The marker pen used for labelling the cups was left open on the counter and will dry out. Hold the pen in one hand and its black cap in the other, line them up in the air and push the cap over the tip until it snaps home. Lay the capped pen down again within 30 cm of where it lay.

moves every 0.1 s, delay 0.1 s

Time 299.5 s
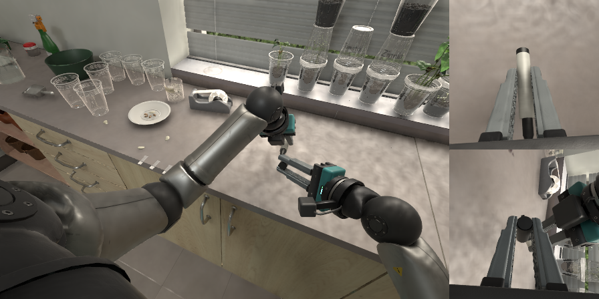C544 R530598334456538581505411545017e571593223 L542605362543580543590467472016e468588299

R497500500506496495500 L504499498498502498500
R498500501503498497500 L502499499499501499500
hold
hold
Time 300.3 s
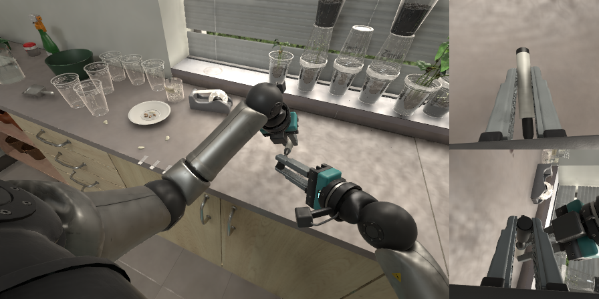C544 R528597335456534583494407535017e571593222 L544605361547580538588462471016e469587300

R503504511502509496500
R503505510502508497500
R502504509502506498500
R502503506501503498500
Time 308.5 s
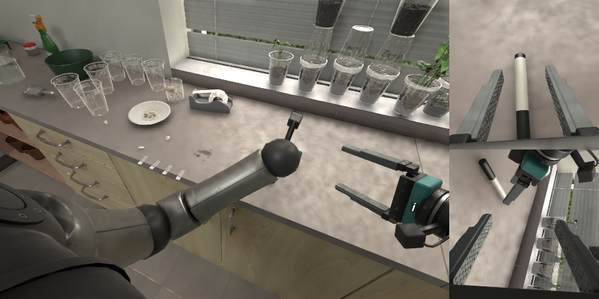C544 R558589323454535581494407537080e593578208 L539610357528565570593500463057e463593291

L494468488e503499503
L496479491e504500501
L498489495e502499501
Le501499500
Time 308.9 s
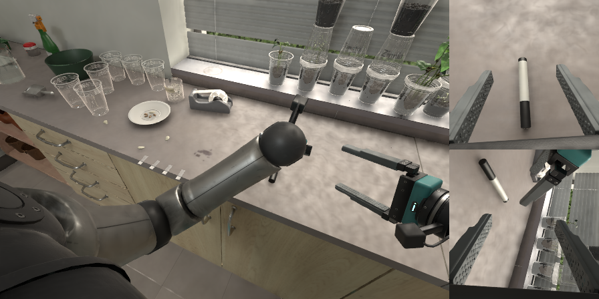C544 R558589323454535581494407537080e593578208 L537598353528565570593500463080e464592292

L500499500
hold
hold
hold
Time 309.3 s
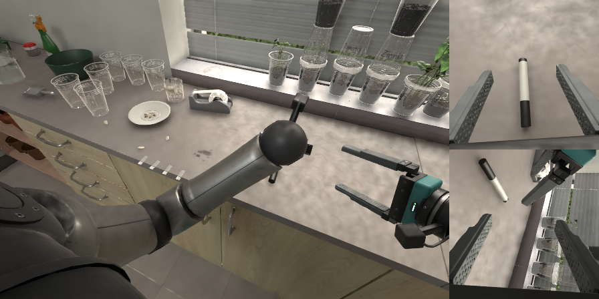C544 R558589323454535581494407537080e593578208 L537597352528565570593500463080e465592292

hold
hold
hold
hold
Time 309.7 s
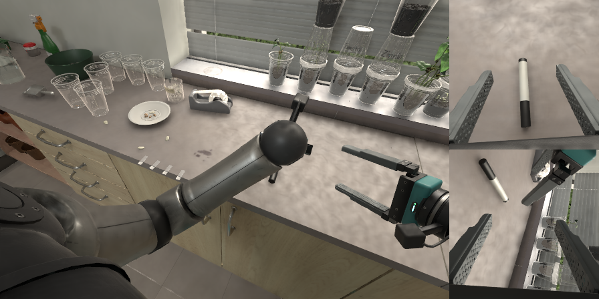C544 R558589323454535581494407537080e593578208 L537597352528565570593500463080e465592292

hold
hold
hold
hold
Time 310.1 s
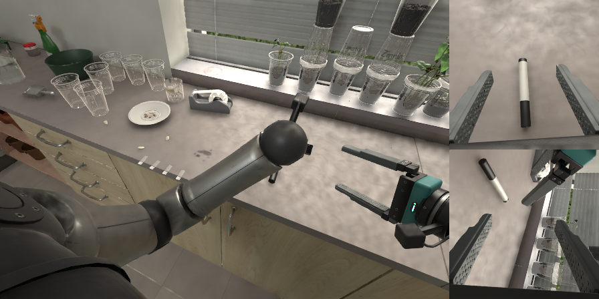C544 R558589323454535581494407537080e593578208 L537597352528565570593500463080e465592292

done
